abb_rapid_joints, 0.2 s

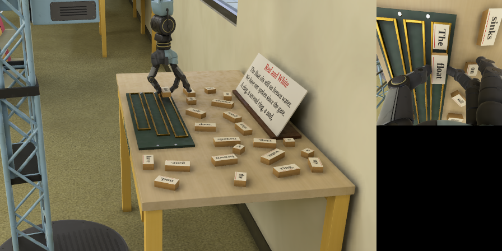R joints -33 64 -2 114 19 0 22, 520 267 68, 4 -1 -100, 99 -15 4, 31, tips 0 -29 176, 30 95 177, 0 25 178, -30 98 175. Torso joints 784. Base. Camera -131 -1734 754, 33 87 -38, 94 -35 2
MoveAbsJ [-32.9,64.0,-2.0,114.5,19.3,-0.1,21.7], vmax, fine, tool0;
g_MoveTo 31.0;
Set_thumb [0.0,-28.8,175.5];
Set_index [30.3,94.6,176.6];
Set_middle [0.0,25.5,177.5];
Set_ring [-30.3,97.8,175.4];
Set_torso [784.3];
Set_base [0.0,0.0,0.0];

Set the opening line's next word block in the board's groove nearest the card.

MoveAbsJ [-31.6,64.5,-1.1,114.3,19.1,-0.9,21.5], vmax, fine, tool0;
g_MoveTo 16.1;
Set_thumb [0.0,-21.2,173.7];
Set_index [30.3,94.3,176.7];
Set_middle [0.0,13.5,174.1];
Set_ring [-30.3,97.9,175.4];
